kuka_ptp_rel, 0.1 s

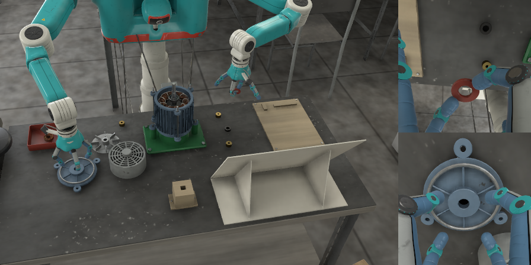R joints 67 42 -71 51 84 -75 -84, 586 -334 70, 0 0 -100, -26 96 0, 67, tips 0 -40 123, 40 0 123, 0 40 123, -40 0 123. L joints 56 63 -61 118 -103 87 26, 393 266 138, 0 0 -100, 78 -62 0, 27, tips 0 21 111, 89 0 115, 0 -19 111, -84 0 117. Torso joints 467. Base. Camera 1606 -150 1118, -71 16 -69, 19 98 4

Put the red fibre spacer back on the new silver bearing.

R: PTP_REL {A1 0.00, A2 -0.03, A3 0.00, A4 -0.06, A5 0.01, A6 0.00, A7 -0.04}
R: GRIP(66.8)
L: PTP_REL {A1 2.11, A2 0.93, A3 1.85, A4 0.69, A5 3.11, A6 2.17, A7 2.76}
L: GRIP(11.9)
L: SET_middle({middle_x 0.0, middle_y 1.0, middle_z -0.8})
L: SET_ring({ring_x -0.9, ring_y 0.0, ring_z -0.6})
